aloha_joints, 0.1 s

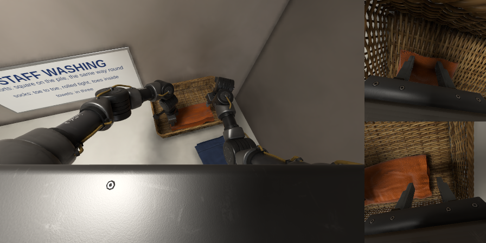R joints 24 -6 -8 75 21 -88 -28, 596 -183 110, 19 6 -98, 28 -96 0, 52. L joints 57 0 -92 46 -64 -22 57, 518 67 31, 0 0 -100, 96 28 0, 49. Torso joints 942. Base. Head 0 63. Camera 113 0 818, 45 0 -89, 0 -100 0
[0.987, 0.008, -1.603, 0.797, -1.116, -0.380, 0.995, 0.44, 0.415, -0.104, -0.133, 1.310, 0.365, -1.531, -0.495, 0.47, 0.942, 0.000, 0.000, 0.000, 0.000, 1.099]

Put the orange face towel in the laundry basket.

[0.983, 0.031, -1.602, 0.827, -1.120, -0.388, 1.002, 0.44, 0.416, -0.104, -0.134, 1.309, 0.365, -1.531, -0.495, 0.47, 0.942, 0.000, 0.000, 0.000, -0.002, 1.098]
